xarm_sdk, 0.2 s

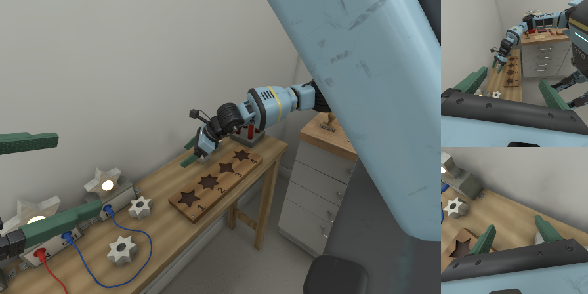R 663 -147 65, 58 41 -70, 57 -82 0, 83. L 490 210 370, -1 -92 -40, -93 16 -34, 110. Base. Camera 218 255 566, 47 -63 -62, -81 -59 -1
right.set_servo_cartesian([662.6, -146.8, 65.4, -179.9, -45.4, 34.8])
right.set_gripper_position(641)
left.set_servo_cartesian([490.1, 210.5, 370.2, -139.8, -58.6, -135.3])
left.set_gripper_position(850)
base.move(0.0, 0.0, 0.0)

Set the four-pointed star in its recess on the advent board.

right.set_servo_cartesian([661.2, -148.2, 68.4, -179.8, -45.4, 34.8])
left.set_servo_cartesian([490.2, 210.5, 370.2, -139.8, -58.6, -135.3])
